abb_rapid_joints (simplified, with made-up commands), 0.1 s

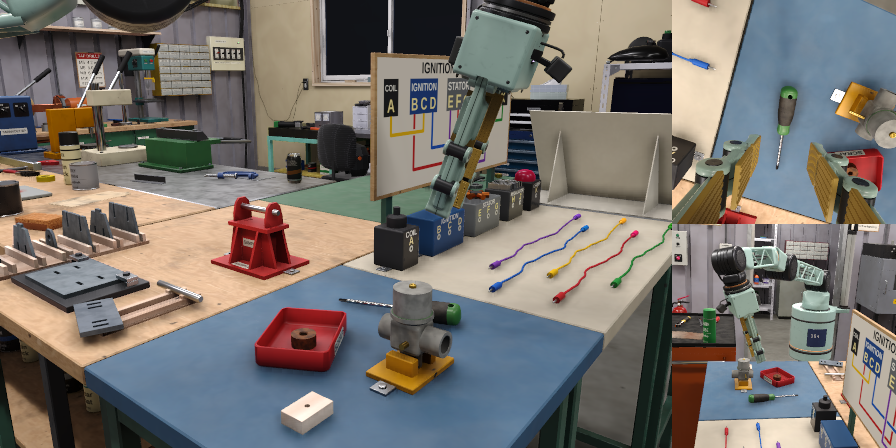R joints 30 75 15 13 103 -132, 964 -454 200, -7 30 -95, -97 -23 0, 56. Torso joints 163. Camera 272 -836 359, 73 63 -25, 65 -76 -1
MoveAbsJ [30.1,74.6,14.6,13.3,103.1,-131.6], v10, fine, tool0;
g_MoveTo 56.3;
Set_torso [162.8];

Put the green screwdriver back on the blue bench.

Stop;
